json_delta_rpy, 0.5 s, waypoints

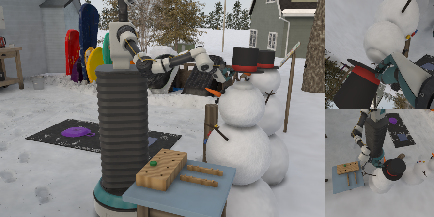R 593 -487 1169, 83 53 18, 15 10 -98, 0, tips 15 39 124, 23 52 126, 6 52 125, -10 43 56, -22 42 51. Base. Camera 53 -2114 1451, 9 95 -28, 100 -9 0

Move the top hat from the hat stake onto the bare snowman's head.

{"arm": {"position": {"x": 4.7, "y": -6.2, "z": -15.0}, "rotation": {"roll": 0.1, "pitch": 0.5, "yaw": 0.0}, "thumb": {"thumb_x": 3.2, "thumb_y": 31.9, "thumb_z": -15.9}, "index": {"index_x": -3.2, "index_y": -12.7, "index_z": -5.4}, "middle": {"middle_x": -1.4, "middle_y": -13.5, "middle_z": -7.7}, "ring": {"ring_x": -0.3, "ring_y": -0.5, "ring_z": 0.1}, "little": {"little_x": 0.6, "little_y": -0.7, "little_z": 0.1}}, "base": {"forward": -0.3, "left": 0.0, "turn_left": 0.0}}
